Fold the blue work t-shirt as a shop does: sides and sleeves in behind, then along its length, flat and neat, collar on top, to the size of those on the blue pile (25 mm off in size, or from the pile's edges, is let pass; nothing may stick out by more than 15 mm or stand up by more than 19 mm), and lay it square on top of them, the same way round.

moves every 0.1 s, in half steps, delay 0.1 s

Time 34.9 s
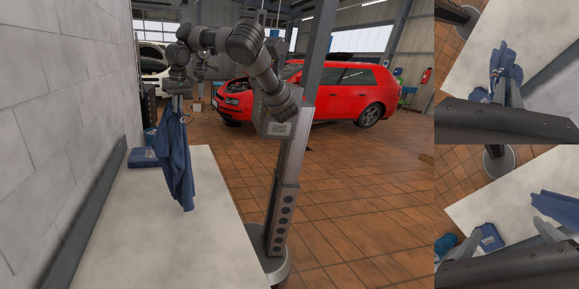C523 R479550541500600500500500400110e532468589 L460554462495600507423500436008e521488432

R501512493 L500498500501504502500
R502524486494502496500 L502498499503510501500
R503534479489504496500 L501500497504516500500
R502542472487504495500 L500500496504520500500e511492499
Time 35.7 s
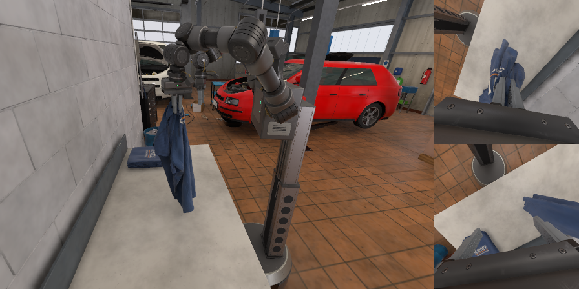C523 R480562533505599486495486401110e520475594 L460554461496599512411502454008e523487431

R506538466484504495496 L502498495505526502500
R507536463481506494500 L502498495505524502500
R509534464480510492500 L503498496505524502500
R512534465481510489500 L501498497505526502500
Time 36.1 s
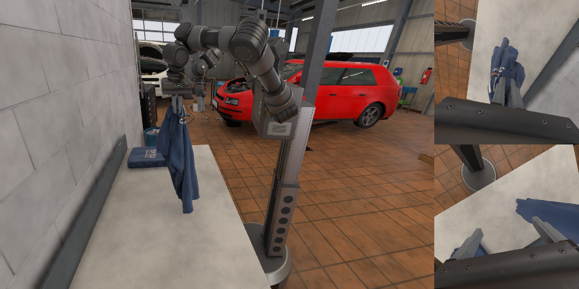C523 R481570526509596474491475404106e511481597 L460554460497599516405502470008e524487430

R512530465482510491500 L501498497505526502500
R509528464482510491500 L503498496505526502500
R511526463480510492497 L503498496504526505500
R510524466480510490500 L503498496504526505500
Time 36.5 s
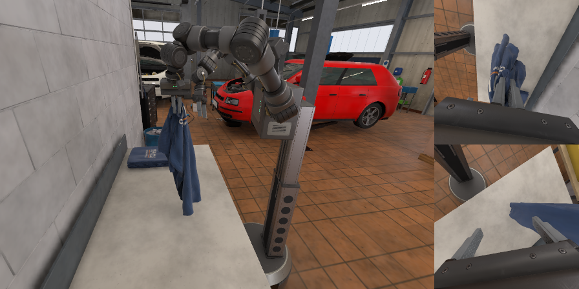C523 R483577518513591462482464408106e504488600 L460554459499598520401501488008e524487429

R507518468481510489500 L502500495504524505500
R501514470483512488500 L501498497506524504500
R501514470483514488500 L501498497504524505500
R501512470483514488500 L500498496504522505500
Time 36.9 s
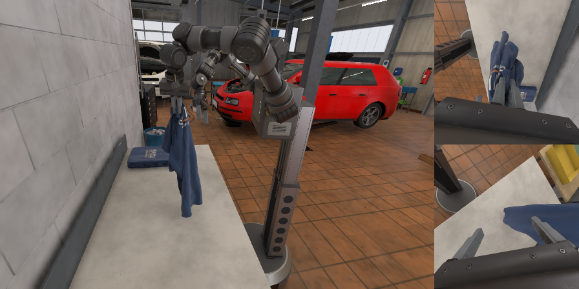C523 R484580512516585449472455415103e498496603 L461554458499597523400498505008e525487428

R503510470481514489500 L502498495504524505500
R500508473481514489497 L503498496504524505500
R500506478483514488500 L503500496504524505500
R501504484482514486500 L501500497504522505500
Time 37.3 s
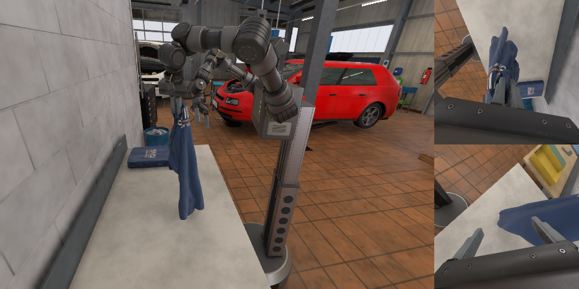C523 R484583506517576438460448425100e493504606 L461554457500597526402494521008e526487428

R501502488482516486500 L503498496504522505500
R501498493485516487500 L503498496503522505500
R500496496487516486500 L503498496500522504500
R501496497487516486500 L502498495498520505500
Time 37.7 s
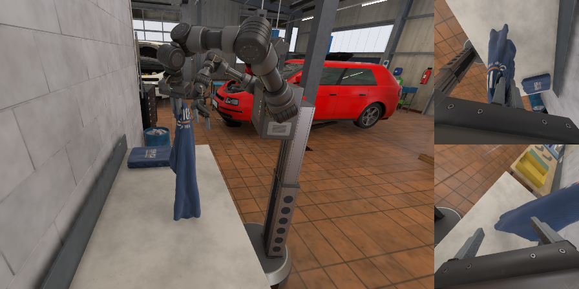C523 R484583503516567428447444436100e489511611 L461554456501596528407490536008e526486428

R502496499484516486497 L502498495498520505500
R499496498484516486500 L501498497499520507500
R499496498487514486500 L501498497500520504500
R499496498487516486500 L502500495500520504500
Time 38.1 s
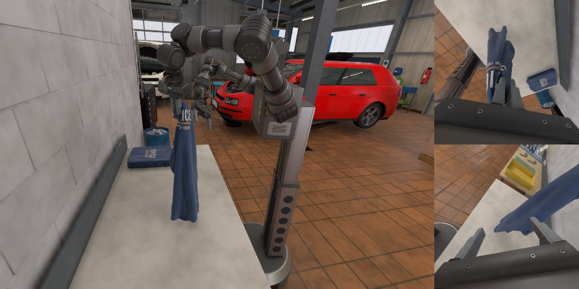C523 R484582503514558420435444449097e487517617 L461554456501596527414487549008e527485429

R499496498487516486500e494526523 L502500495500520504500
R499498498486516485500 L502500495499520507500
R499496498486516485500 L502498495498520505500
R499496498486516485500 L500498496498520505500
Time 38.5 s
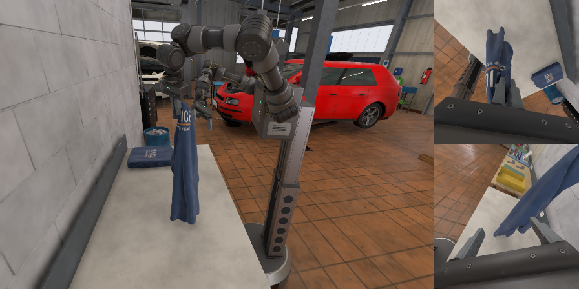C523 R484582502510549413424448462097e486524621 L461554454501596526422484560008e528484429

R497494499488516486497 L501498497500520504500
R498494501488516486500 L501498497500518504500
R500494500488516486500 L502498495500518504500
R499494498488518484500 L502498495498518505500
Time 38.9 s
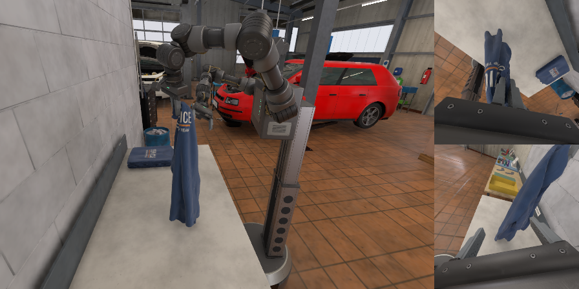C523 R483580502506541409416452473094e485528624 L461554454502597526430483569008e528483430

R499494498488516484500 L503498496499520507500e500502496
R499496498488516484500 L501500497501520506500
R498496501490516485500 L500500496500518504500
R497496499490516485500 L500500496500518504500
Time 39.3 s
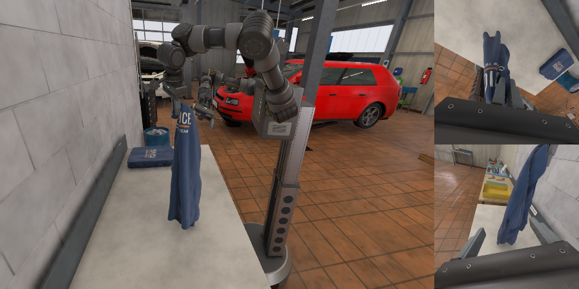C523 R483580502498532405408462489094e484535627 L461554452501597526442480579008e528483430

R496496500490518485500e498520505 L503498496498518505500
R496498502489518483500 L503498496500518504500
R496498502490516485497 L503498496500518504500
R494500501490516485500 L500498496500518504500e500502496
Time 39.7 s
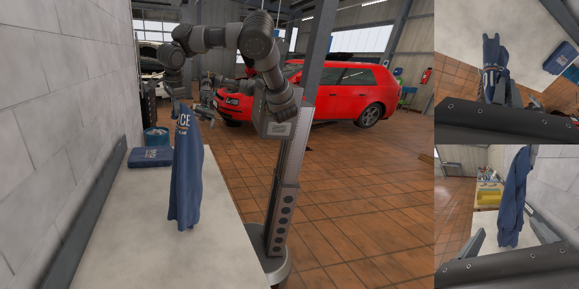C523 R482579502490527404404473503094e484540628 L461554451501597525452478585008e529483430

R492502502490518485500 L500500496498518505500
R492502502489518483500 L500500496500518504500
R490502503490516485500 L501500497500518504500
R489502505490516485500 L501498497500518504500
